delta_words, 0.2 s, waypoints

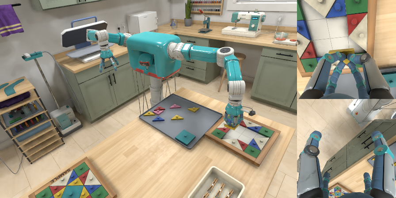R -323 469 1135, 0 100 0, 72 0 -69, 126, tips 0 -73 123, 72 0 123, 0 72 123, -72 0 123. L 388 667 688, 7 99 -9, -15 -8 -98, 10, tips 0 11 122, 11 0 122, 0 -12 123, -12 0 123. Base. Camera 766, -5 56 83, 100 10 0

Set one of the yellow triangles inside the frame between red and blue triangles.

R right 0 L right 55 down 15 near 41 tipaway 0 close 10t500493496i489500494m500512494r511500494 B500500500
